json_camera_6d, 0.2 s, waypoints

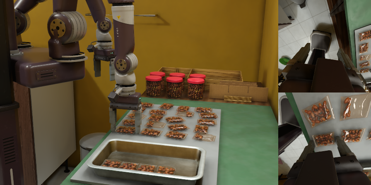R -46 120 1179, -1 97 26, 97 7 -22, 75. L -150 -74 1540, -1 97 26, 70 19 -68, 94. Base. Camera 1248, 1 -97 -26
{"right": {"position": [-0.046, 0.120, 1.179], "rotation": [0.233, -0.251, 0.939, 0.972, 0.074, -0.222], "gripper": 0.075}, "left": {"position": [-0.150, -0.074, 1.540], "rotation": [0.710, -0.177, 0.682, 0.704, 0.190, -0.684], "gripper": 0.094}, "base": [0.000, 0.000, 0.000]}

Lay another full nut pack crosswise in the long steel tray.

{"right": {"position": [-0.046, 0.120, 1.179], "rotation": [0.233, -0.251, 0.940, 0.972, 0.073, -0.222], "gripper": 0.057}, "left": {"position": [-0.150, -0.074, 1.540], "rotation": [0.710, -0.178, 0.681, 0.704, 0.189, -0.685], "gripper": 0.094}, "base": [0.000, -0.001, 0.001]}
